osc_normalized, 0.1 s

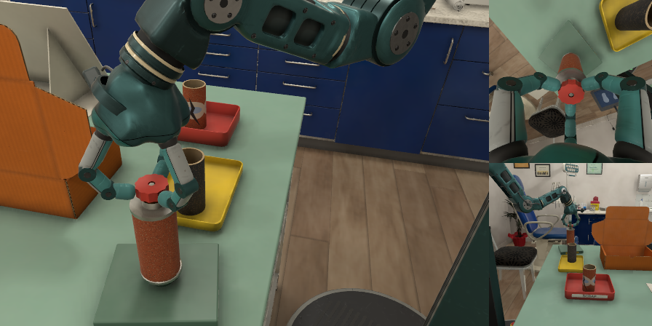R 271 482 1017, 0 0 -100, -57 -82 0, 37, tips 0 -26 136, 23 14 136, -23 13 136. Base. Camera -33 720 1320, 48 -67 -56, -80 -60 4

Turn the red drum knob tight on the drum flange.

[-0.001, -0.003, -0.003, 0.003, 0.011, -0.262, 0.74, 0.000, 0.017, -0.009, -0.019, -0.013, -0.015, 0.026, -0.013, -0.010, 0.000, 0.000, 0.000]
